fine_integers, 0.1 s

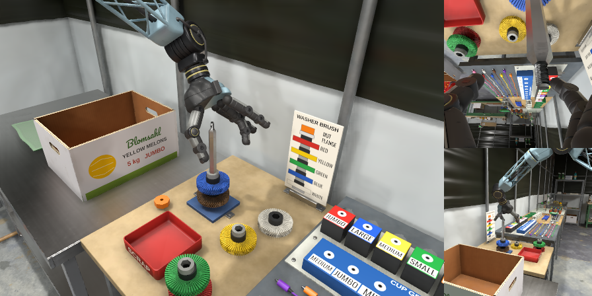R 798 185 258, 8 -58 -81, 99 13 1, 111, tips 0 -69 176, 30 124 157, 0 65 178, -30 125 157. Camera 441 -408 664, 44 74 -51, 86 -51 0
79847,18478,25761,17251,19597,-5506,11089,0,-6872,17571,3034,12435,15729,0,6547,17821,-3034,12465,15678

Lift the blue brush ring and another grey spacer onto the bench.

80349,23168,22731,15883,20410,-5034,11090,0,-6875,17580,3034,12426,15783,0,6580,17818,-3034,12443,15699
